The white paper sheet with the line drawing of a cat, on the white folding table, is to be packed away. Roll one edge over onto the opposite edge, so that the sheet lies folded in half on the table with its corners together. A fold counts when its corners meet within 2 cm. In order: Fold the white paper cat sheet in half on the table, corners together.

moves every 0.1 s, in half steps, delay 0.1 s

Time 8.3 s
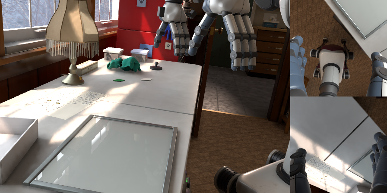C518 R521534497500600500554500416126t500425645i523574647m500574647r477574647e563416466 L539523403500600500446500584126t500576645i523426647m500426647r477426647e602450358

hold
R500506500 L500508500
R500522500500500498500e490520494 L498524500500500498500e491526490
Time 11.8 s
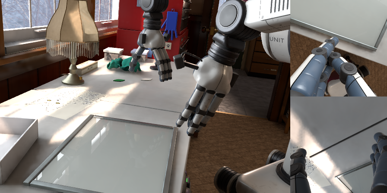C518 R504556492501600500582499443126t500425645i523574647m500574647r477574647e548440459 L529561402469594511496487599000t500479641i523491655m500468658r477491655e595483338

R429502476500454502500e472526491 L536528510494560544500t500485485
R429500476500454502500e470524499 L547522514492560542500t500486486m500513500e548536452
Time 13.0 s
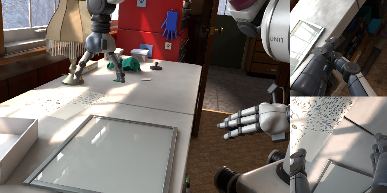C518 R464561478500600501592499540126t500425645i523574647m500574647r477574647e528459458 L564575423436551558575557533000t500482641i523491655m500468658r477491655e621516317

R449518483498454502500 L506578582483548551500t500487489
R449518481498454502500 L488594588485548551500t500490491m500509498
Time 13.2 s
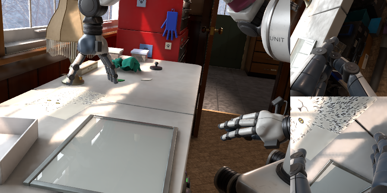C518 R458563476501600501583499555126t500425645i523574647m500574647r477574647e525462460 L566581432439543566568572516000t500478639i523491655m500468657r477491655e621526320

R443522481500458502500e468554506 L480600591485548553500t500491492m500511499
R437532479500460500500e464572506 L483598593487546553500t500489490
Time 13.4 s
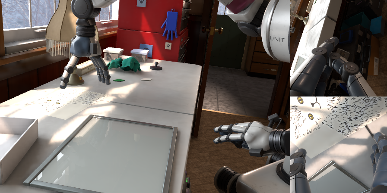C518 R453565474500600500573499568126t500425645i523574647m500574647r477574647e522466462 L565591442444535575554584501000t500477638i523491655m500468656r477491655e619538326

R439538479500470500500 L502584584490542550500t500493493m500510500
R447540483498486502500 L521566569490538546500t500492493m500510500
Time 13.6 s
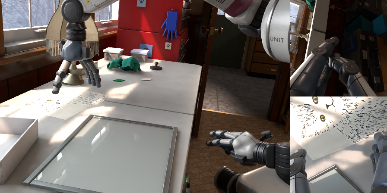C518 R446569472501600501563499578126t500425645i523574647m500574647r477574647e518474463 L564601452451528582536593490000t500476637i523491655m500468656r477491655e620551333

R461534488498496502500 L534544548490528536500t500492492m500510500
R472526491 L539528528493518526500
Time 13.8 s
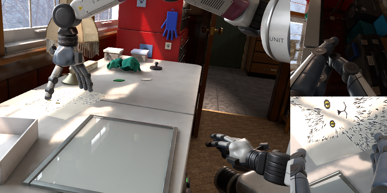C518 R441573470501600501560499580126t500425645i523574647m500574647r477574647e514482465 L567607459458524588519597483000t500477637i523491655m500468657r477491655e629566342

R482516495 L525512513497510516500t500493493m500511500
R492508498 Lt500491491m500510500
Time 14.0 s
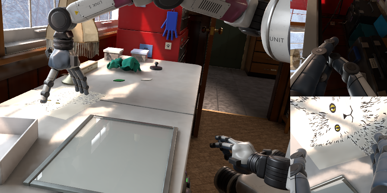C518 R438575469501600501560499580126t500425645i523574647m500574647r477574647e512487467 L571609461461523589510597480000t500477637i523491655m500468657r477491655e638573347

L500500500t500492493m500511499
Lt500491492m500509499
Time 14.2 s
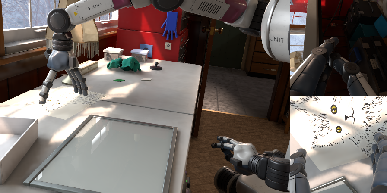C518 R438575469501600500560499580126t500425645i523574647m500574647r477574647e512489467 L572609461462522590508598479000t500477637i523491655m500467657r477491655e641575349

Lt500493493m500510499
R500500500 Lt500491492m500510499
R500506500 Lt500492493m500511499
R500510500500500502500 Lt500491491m500509500
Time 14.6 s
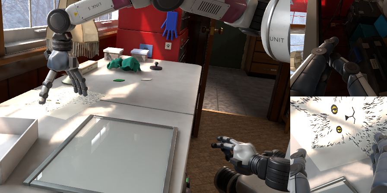C518 R438576469500600500560500580126t500425645i523574647m500574647r477574647e512489467 L572609461461522590509598480000t500477637i523491655m500468657r477491655e641575349

R500512500 Lm500510500
R500510500 Lt500492493m500511499
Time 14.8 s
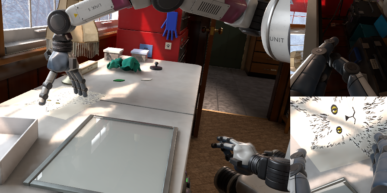C518 R438577469500600500560500580126t500425645i523574647m500574647r477574647e512489467 L572609461461522590509598480000t500477637i523491655m500468657r477491655e641575349

R500512500 Lt500492493m500511499
R500514500 Lt500491492m500510499
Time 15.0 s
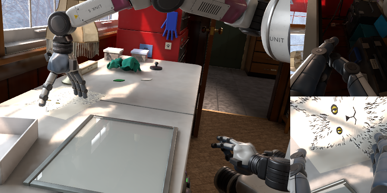C518 R438578469499600500560500580126t500425645i523574647m500574647r477574647e512490467 L572609461461522590509598480000t500477637i523491655m500468657r477491655e641575349

R500512500 Lt500493494
R500512500 Lt500491493
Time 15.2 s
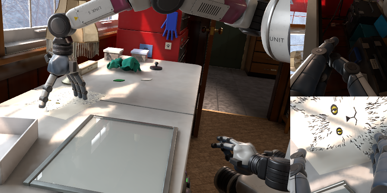C518 R438579469499600500560500580126t500425645i523574647m500574647r477574647e511491467 L572609461461522590509598480000t500477637i523491655m500468657r477491655e641575349

R500512500 Lt500492494m500511499
R500512500 Lt500491493m500510499
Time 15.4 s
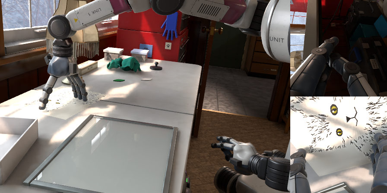C518 R438580469499600500560500580126t500425645i523574647m500574647r477574647e511491467 L572609461461522590509598480000t500477637i523491655m500468656r477491655e641575349

R500512500 Lt500491492
R500512500 Lt500493494
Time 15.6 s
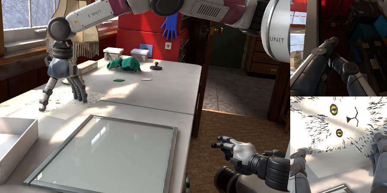C518 R437581469499600500560500580126t500425645i523574647m500574647r477574647e511492467 L572609461461522590509598480000t500476637i523491655m500468656r477491655e641575349

R500500500 Lt500493493m500512499
Lt500492492
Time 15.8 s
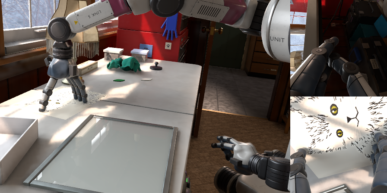C518 R437582469499600500560500580126t500425645i523574647m500574646r477574646e511493467 L572609461461522590509598480000t500476637i523491655m500468656r477491655e641575349

Lt500494493m500510500
Lt500493493
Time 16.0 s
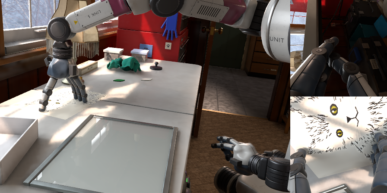C518 R437582469500600500560500580126t500425645i523574647m500574646r477574646e511492467 L572609461461522590509598480000t500476637i523491655m500468656r477491655e641575349

Lt500492492m500512500
Lt500491492m500510500
R502502498500502500500 Lt500493494m500511499
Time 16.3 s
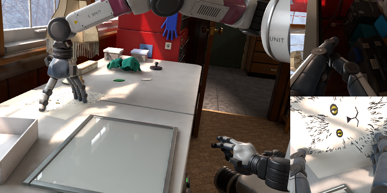C518 R437581469499600500560500580126t500425645i523574647m500574647r477574647e511492467 L572609461461522590509598480000t500477636i523491655m500467657r477491655e641575349

R504506494500506500500 Lt500492493m500510499
R511508487500512500500 Lt500491492m500511499
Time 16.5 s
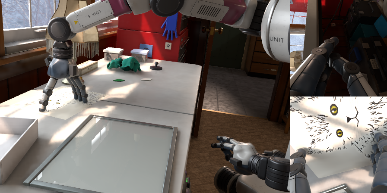C518 R438582469499600500561500579126t500425645i523574647m500574646r477574646e511492467 L572609461461522590509598480000t500477637i523491655m500468657r477491655e641575349

R519510481500522500500 Lt500493494m500510499
R523510483500528500500 Lt500491493
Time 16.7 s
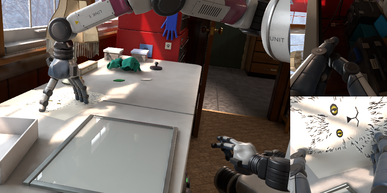C518 R439582467499600500565500576126t500425645i523574646m500574646r477574646e512492466 L572609461461522590509598480000t500476636i523491655m500468657r477491655e641575349

R526510491500530498500 Lm500512498
R526510503498530498500 Lt500493494m500510499
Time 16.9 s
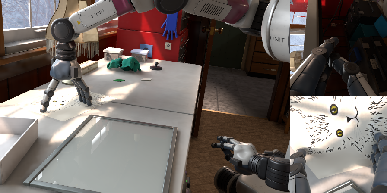C518 R441582466499600501572500569126t500424645i523574646m500574646r477574646e513490463 L572609461461522590509598480000t500476636i523491655m500468656r477491655e641575349

R527510513498530500500 Lt500492493
R527510519500532500500
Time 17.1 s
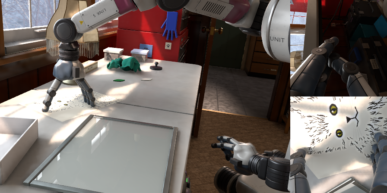C518 R444582466500600500579500561126t500424645i523574647m500574647r477574647e514488461 L572609461461522590509598480000t500475636i523491655m500468656r477491655e641575349

R527510521500532500500 Lt500494495
R529510521500532500500
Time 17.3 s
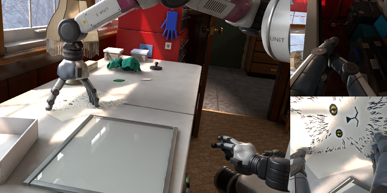C518 R447582468500600501585500552126t500424645i523574647m500574647r477574647e515486460 L572609461461522590509598480000t500475636i523491655m500467656r477491655e641575349

R531510524500530500500 Lt500492494m500511499
R531510526500530500500 Lt500494495
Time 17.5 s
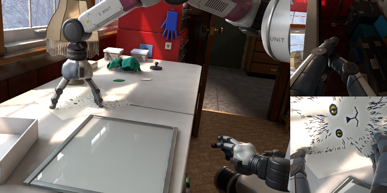C518 R450582470500600501591500542126t500424645i523574647m500574647r477574647e517484458 L572609461461522590509598480000t500476636i523491655m500467656r477491655e641575349

R533510526500530500500
R535510526500532500500 Lt500493493m500511500
